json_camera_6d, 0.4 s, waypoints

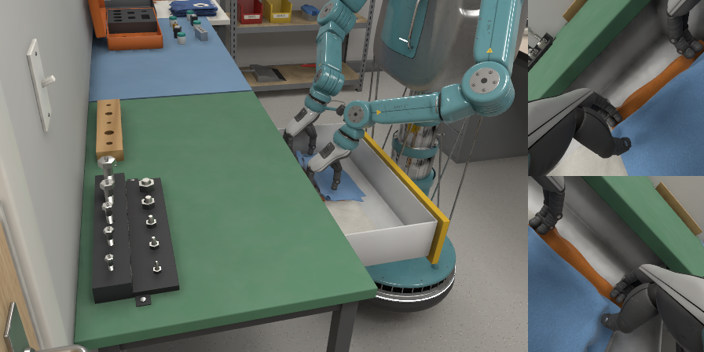R 111 -66 1452, 16 81 57, -96 27 -12, 32, tips 15 23 124, 21 70 125, 4 70 125. L 159 32 1300, 16 81 57, 95 -28 13, 32, tips 15 -23 124, 21 -70 125, 4 -71 125. Base. Camera 1430, 4 -85 -53
{"right": {"position": [0.111, -0.066, 1.452], "rotation": [0.250, 0.527, -0.812, -0.955, 0.271, -0.118], "gripper": 0.032, "thumb": [0.015, 0.023, 0.124], "index": [0.021, 0.070, 0.125], "middle": [0.004, 0.070, 0.125]}, "left": {"position": [0.159, 0.032, 1.300], "rotation": [-0.261, -0.521, 0.813, 0.952, -0.277, 0.127], "gripper": 0.032, "thumb": [0.015, -0.023, 0.124], "index": [0.021, -0.070, 0.125], "middle": [0.004, -0.071, 0.125]}, "base": [0.000, 0.000, 0.000]}

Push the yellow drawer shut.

{"right": {"position": [0.112, -0.073, 1.449], "rotation": [0.250, 0.525, -0.813, -0.956, 0.265, -0.123], "gripper": 0.033, "thumb": [0.015, 0.023, 0.124], "index": [0.021, 0.070, 0.125], "middle": [0.004, 0.070, 0.125]}, "left": {"position": [0.160, 0.026, 1.296], "rotation": [-0.261, -0.519, 0.814, 0.953, -0.271, 0.133], "gripper": 0.033, "thumb": [0.015, -0.023, 0.124], "index": [0.021, -0.070, 0.125], "middle": [0.004, -0.071, 0.125]}, "base": [0.000, 0.000, 0.000]}
